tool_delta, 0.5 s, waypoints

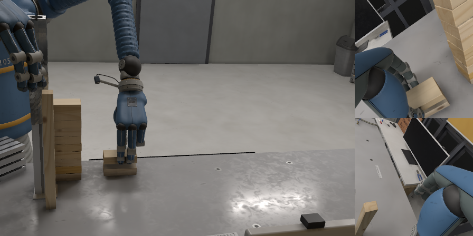R -390 350 1083, 0 100 0, 86 0 -51, 154, tips 26 -17 196, 37 167 198, 7 168 200, -22 168 194. L -132 730 1423, -1 100 0, -22 0 98, 51, tips 26 -37 197, 41 -114 200, 11 -114 199, -19 -69 91. Camera 1555, 3 38 93, 100 -8 0

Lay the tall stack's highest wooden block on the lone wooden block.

R500500500500500500500 L500499520500499501485t502476494i499513497m500512496r500500500
